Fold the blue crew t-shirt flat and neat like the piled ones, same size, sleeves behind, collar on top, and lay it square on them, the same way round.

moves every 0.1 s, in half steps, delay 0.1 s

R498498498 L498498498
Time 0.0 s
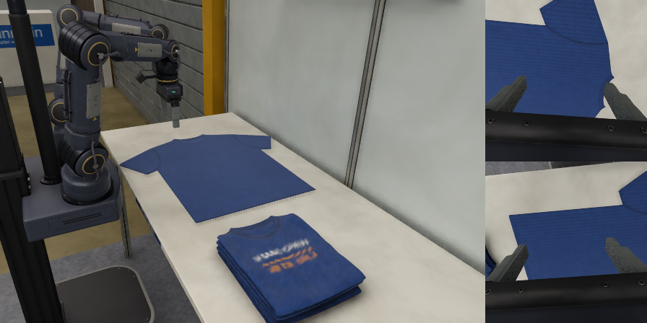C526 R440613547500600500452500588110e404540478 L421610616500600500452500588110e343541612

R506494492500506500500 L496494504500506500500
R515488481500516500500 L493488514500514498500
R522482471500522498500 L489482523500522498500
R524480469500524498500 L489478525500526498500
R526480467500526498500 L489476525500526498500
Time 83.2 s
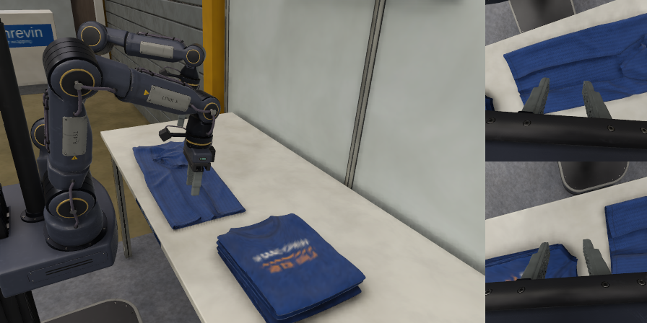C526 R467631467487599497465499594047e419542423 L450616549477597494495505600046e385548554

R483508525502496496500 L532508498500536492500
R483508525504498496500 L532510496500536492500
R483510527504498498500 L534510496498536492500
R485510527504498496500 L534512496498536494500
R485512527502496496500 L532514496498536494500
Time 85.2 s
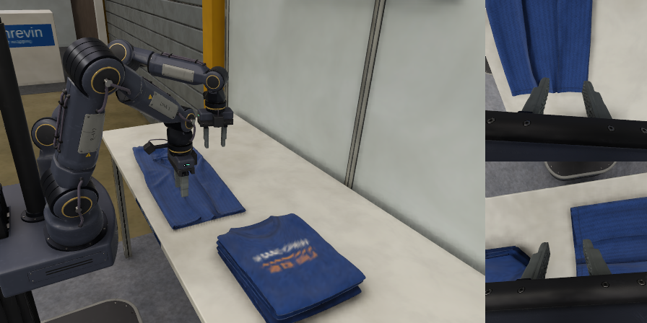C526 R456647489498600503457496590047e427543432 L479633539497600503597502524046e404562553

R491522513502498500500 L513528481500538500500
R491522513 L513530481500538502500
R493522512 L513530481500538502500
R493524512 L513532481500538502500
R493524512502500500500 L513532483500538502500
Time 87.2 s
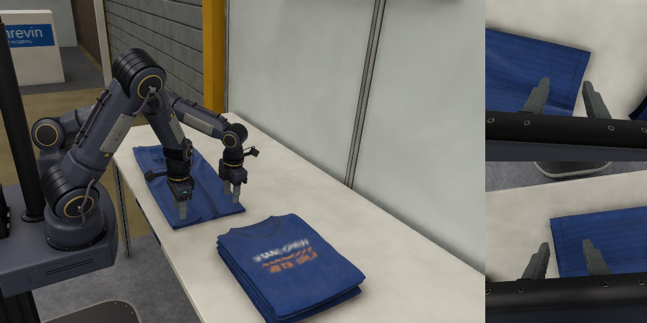C526 R453674498497600506455493589047e443551451 L494673520497600506548507412046e426591543

R498504500 L500508496
R498498500500500500500
hold
hold
R498502500 L498502500
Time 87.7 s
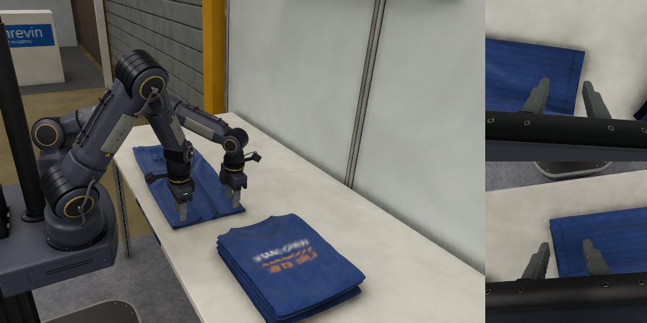C526 R453674498497600506455493589047e443551451 L494674519497600506545507411046e426592543

R498506500 L498506500
R498514500 L498514500
R498520500 L498518500
R496522500 L498522500
R496524500 L498524500
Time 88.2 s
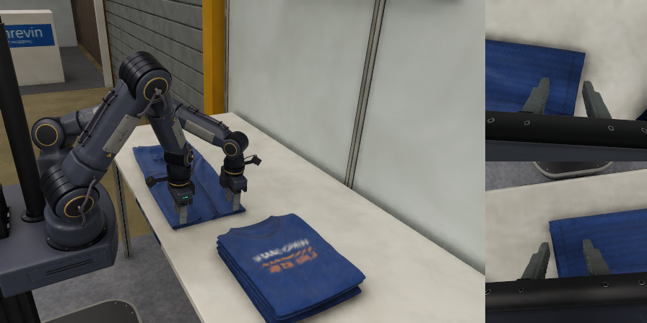C526 R453678498497600506455493589047e445553454 L494678519497600506545507411046e427594543

R498524500 L498524500
R500522500 L498522498
R500516500 L498514498
R498508500 L498508500500500500500
R498504500
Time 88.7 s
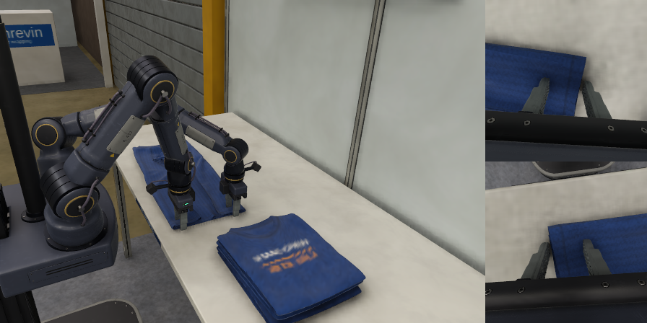C526 R453683498497600506455493589047e448555458 L494683519497600506545507411047e428597542

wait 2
R498502500500500500497 L498504500500500500497
L498504500500500500496
hold
R498504500500500500508 L498502500500500500497
hold
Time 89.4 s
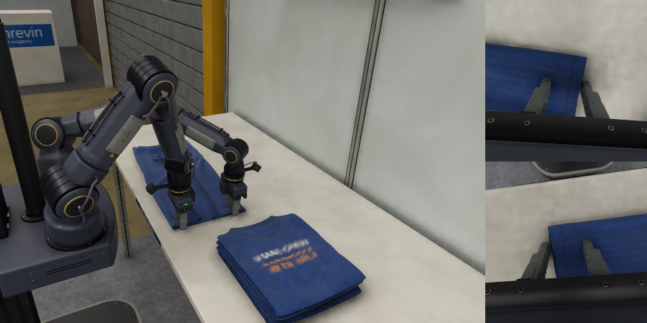C526 R453683498497600507455493589044e448555458 L494683519497600507545508411040e428597542

R498502498500500500497 L498504498498500500497
hold
L498502498500500498497
R498504498498500500508
L498504498498500500497
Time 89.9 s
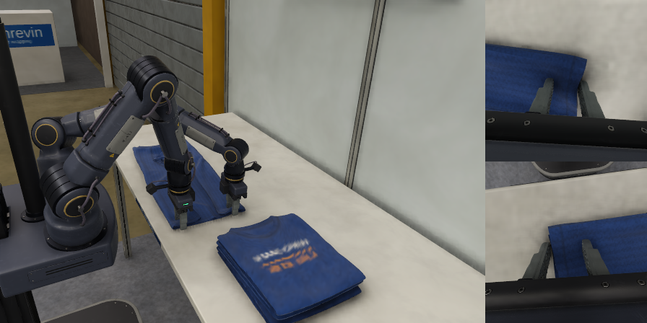C526 R453683498497600507455493589042e448555458 L494683519497600507545508411035e428597542

R498502498500500500497 L498504498498500500500
L498504498498500500497
hold
L498504498500500500497
R498504498498500500497
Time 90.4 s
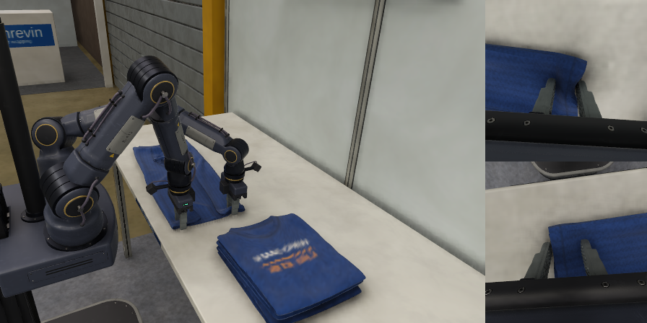C526 R453683498497600507455492589038e448556457 L494683519496600507545507411027e428597542

L498504498498500498497
R498502498498500498497
L498504498498500500497
R498504498498500500497
L498504496500500500497
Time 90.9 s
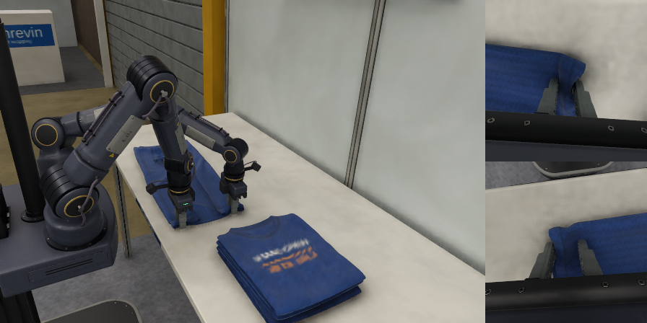C526 R453683498497600507455493589030e448555458 L494683519497600506545507411022e428597542

R498504496500500500497
L498504498500502500497
R500504496498500500497
L498504498498500498497
R498504498498502500497
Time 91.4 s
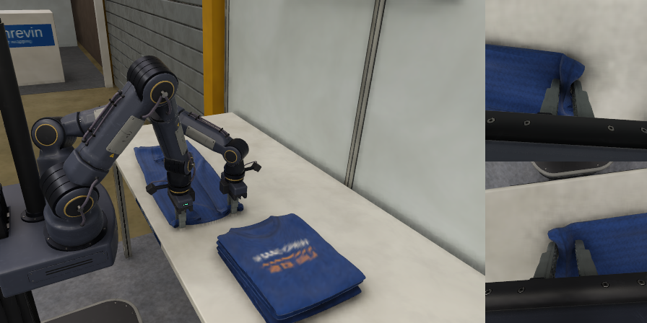C526 R453683498496600507455492589025e448556457 L494683519496600507545508411015e428597542

L498504498498500500497
R498504496498500498497
L498506498500500500500
R498504496498500500497
hold
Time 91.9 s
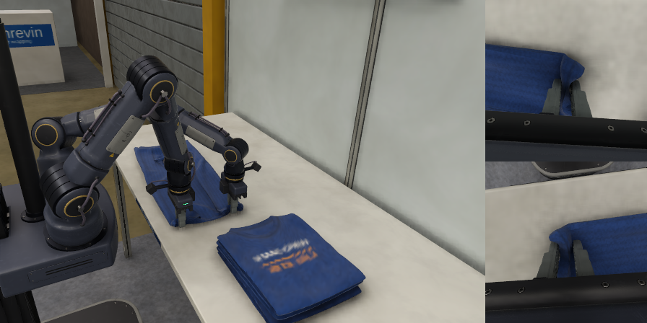C526 R453683498497600507455493589018e448555458 L494683519497600507545507411013e428597542

R500504498498500500497
hold
R498504496498500500497
hold
hold
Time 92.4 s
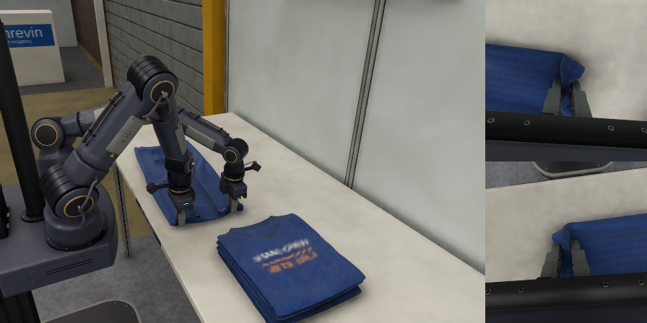C526 R453683498497600507455493589014e448555458 L494683519497600507545508411013e428597542

hold
R498504498 L498504498
L498504500
R496504500
L496504502
R496504500500500500497
R496504500500500500496 L496504502500500500497
R496504502500500500508 L496504504
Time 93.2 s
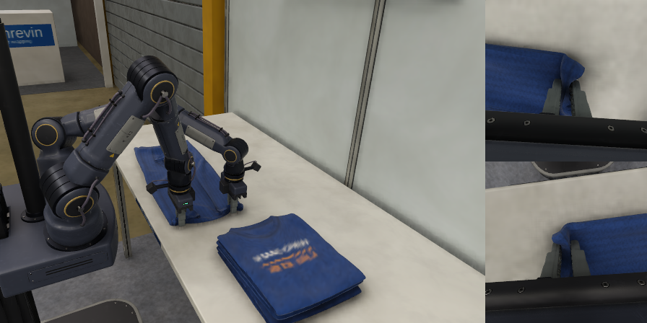C526 R453683499497600507455492589013e448555458 L494683519497600507545507411013e428597543

R494504502
R494504502 L494504504
R496504500498500500497 L494504504
R496504502498500500497
R494504504 L496504504
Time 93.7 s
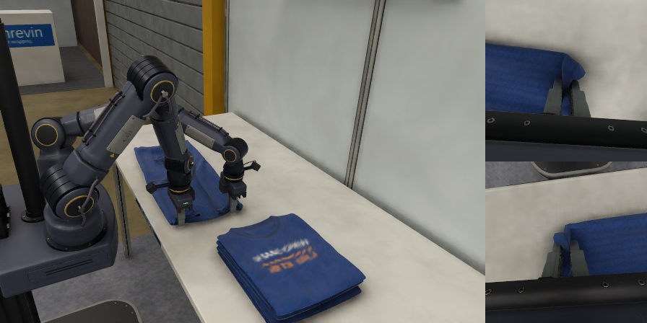C526 R452683499497600506455493589011e448556459 L494683520497600507545507411011e427596543

L494504504
R494504502 L494504506
R494504502
L496504504
R494504502 L494504506
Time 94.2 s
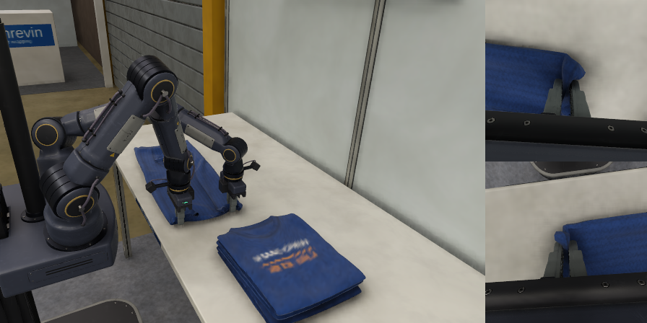C526 R452683500497600506455493589008e447555459 L493683520497600506545507411011e427596544

R494504502
R494504504 L494504506
hold
R496502504 L494504504
L494504504
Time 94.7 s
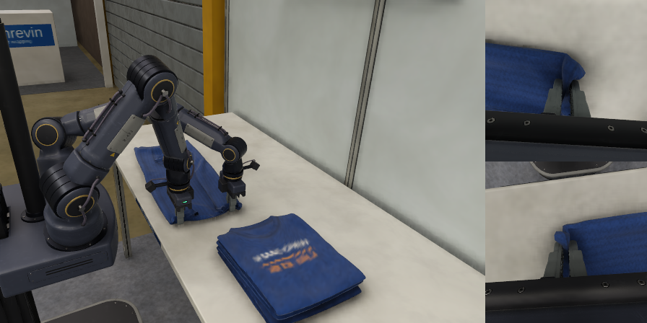C526 R452683501497600506455493589008e447555460 L493683521497600506545507411011e427595545

R494504504 L494504506
hold
R494502502 L496504506
R496502502
L494502504
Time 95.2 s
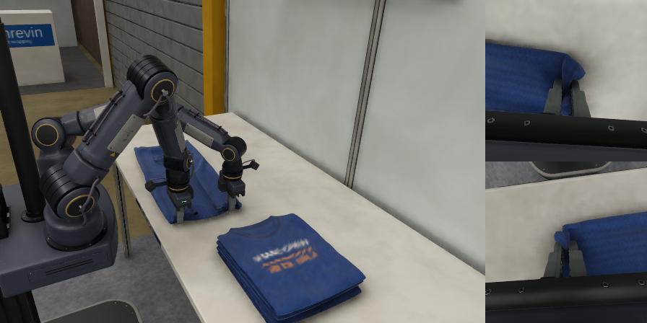C526 R451683501497600506455493589008e447556461 L493683522497600506545507411011e427595545

R496502502
L496504504
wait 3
R496504500500500500497 L498504502500500500496
hold
hold
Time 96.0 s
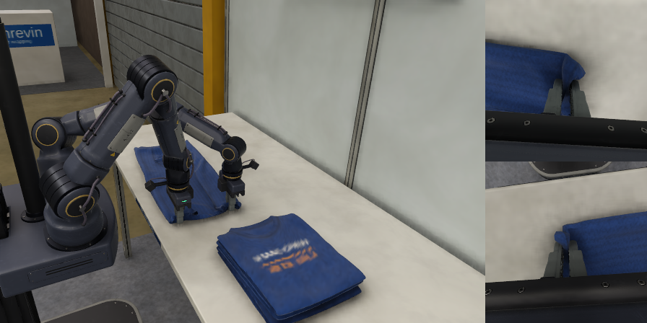C526 R451683502497600506455493589008e447555461 L492683522497600506545507411010e427595545

R498500500 L498502500500500500497
R498492500 L496492500
R496480500 L496480500
R496470502 L498470502498500498500
R496462502498502498497 L498462502498500498497
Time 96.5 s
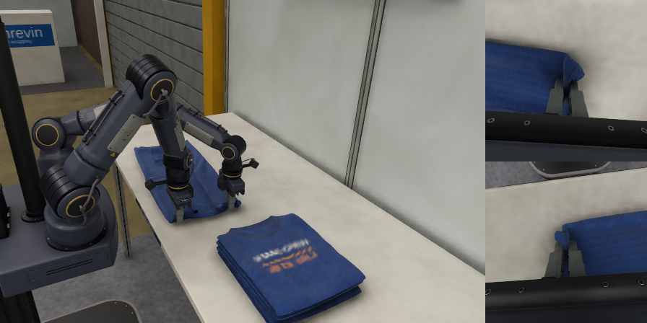C526 R451680502497600506455493589006e445554458 L492680523497600506545507411007e426593546

R496458504 L496456504
R494452506 L494452504
R494448508 L494448506498502500500
R493444510498500500500 L494442508
R493438514e479484473 L493438514498500498500
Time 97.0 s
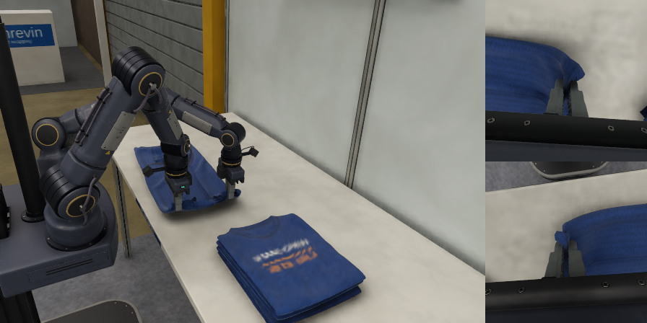C526 R450668503497600506456494589006e439548451 L492668524497600505544506410007e423586548

R489438517498500498500e479486475 L489436517
R489434521498502498500 L487432521
R485434525 L487432523498500500500
R486434529498500500500 L485434527
R484436531496500498500 L484436531498502498500
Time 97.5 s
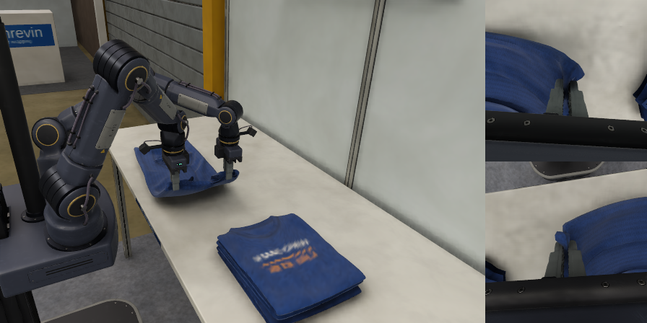C526 R448652508498600504456496590006e433545446 L489652529498600504544504410007e417577552

R482436535 L482436533
R478440537 L480438535498500498500
R480444539498500500500 L480442537498500500500
R480448537 L480448537498500500500
R480452539498502498500 L480452539498500500500
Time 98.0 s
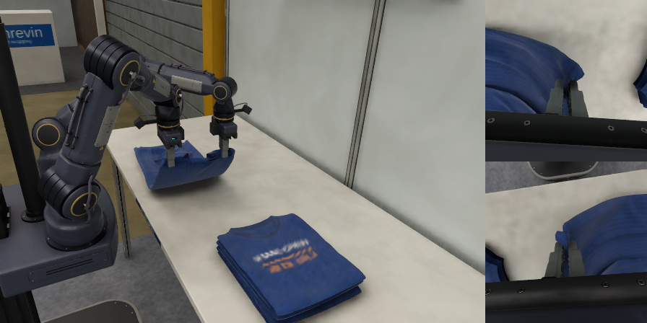C526 R444637517499600502456498590006e430543447 L485637537499600502543502410007e411570557

R480458539498502498500 L480456537
R480464537 L480462535
R482466535 L482466535498500498500
R484472529 L484472531
R485478527 L485476527
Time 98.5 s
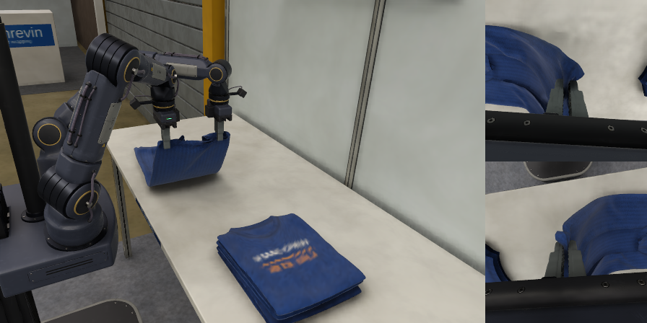C526 R439626528500600501457499590006e428543454 L480626548500600500543500410007e403565563

R487482523498500498500 L489480521
R489486517 L491484517
R492490508 L492492508
R496496502
L498498498
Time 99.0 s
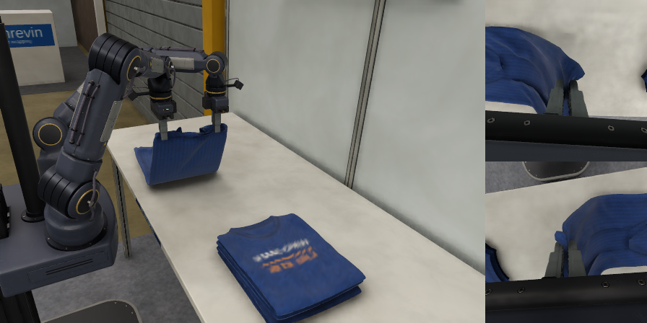C526 R436622532500600500457500590006e428544457 L478622552500600500543500410007e401564564

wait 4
R500500498
hold
hold
R498498498
hold
B500503500
B500511500
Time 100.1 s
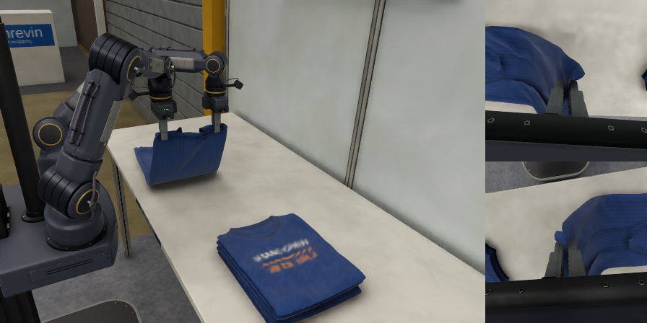C526 R436622532500600500457500590006e428544457 L478622552500600500543500410007e401564565

B501523500
B501536500
B501547500
B501555500
B502561500
